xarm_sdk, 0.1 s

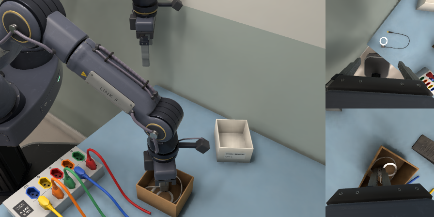R 576 -369 27, 0 0 -100, 12 -99 0, 11. L 514 -12 189, 0 0 -100, 0 -100 0, 110. Camera 596 -797 670, -3 74 -67, 100 4 -1
right.set_servo_cartesian([576.3, -369.3, 26.9, 179.8, 0.0, 7.1])
right.set_gripper_position(84)
left.set_servo_cartesian([514.0, -11.9, 188.7, -179.9, 0.1, 0.1])
left.set_gripper_position(850)

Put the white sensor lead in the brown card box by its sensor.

right.set_servo_cartesian([576.3, -370.0, 27.8, 179.8, 0.0, 7.1])
right.set_gripper_position(161)
left.set_servo_cartesian([514.0, -12.1, 188.7, -180.0, 0.0, 0.1])
